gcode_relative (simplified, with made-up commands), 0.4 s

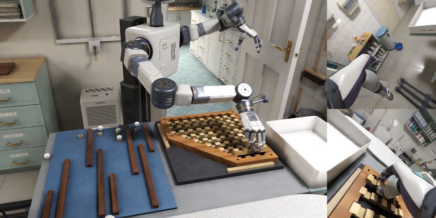R 716 -252 64, 14 -18 -97, 73 -64 23, 13, tips 16 33 123, 24 61 125, 6 60 125, -10 43 56, -22 42 51. L 451 299 279, 0 0 -100, -96 -30 0, 96, tips 15 12 123, 21 -106 124, 4 -106 125, -13 -107 122, -28 -104 102. Base. Camera 921 -1163 700, -51 72 -48, 81 58 1

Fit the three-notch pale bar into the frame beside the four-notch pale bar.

T1 G91 G1 X3.6 Y-3.6 Z-6.0 A6.3 B6.7 C0.2 S0.3
T1 M100 (thumb) -1.4 0.4 -0.1
T1 M100 (middle) -0.2 -0.4 -1.0
